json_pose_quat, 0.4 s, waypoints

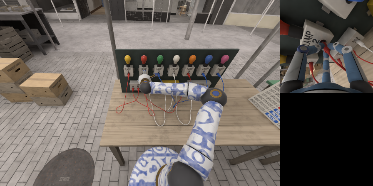R 703 119 260, 92 1 -38, -38 2 -92, 10, tips 0 -14 145, 11 6 145, -11 6 145. Base. Head 0 46. Camera 20 151 775, 70 0 -72, 0 -100 0
{"arm": {"position": [0.703, 0.119, 0.260], "rotation": [0.399, -0.586, 0.590, -0.386], "gripper": 0.010, "thumb": [0.000, -0.014, 0.145], "index": [0.011, 0.006, 0.145], "middle": [-0.011, 0.006, 0.145]}, "base": [0.000, 0.000, 0.000], "head": [-0.001, 0.801]}

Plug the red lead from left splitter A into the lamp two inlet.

{"arm": {"position": [0.719, 0.119, 0.260], "rotation": [0.389, -0.592, 0.597, -0.376], "gripper": 0.021, "thumb": [0.000, 0.010, 0.129], "index": [-0.020, -0.011, 0.120], "middle": [0.019, -0.012, 0.120]}, "head": [-0.003, 0.800]}
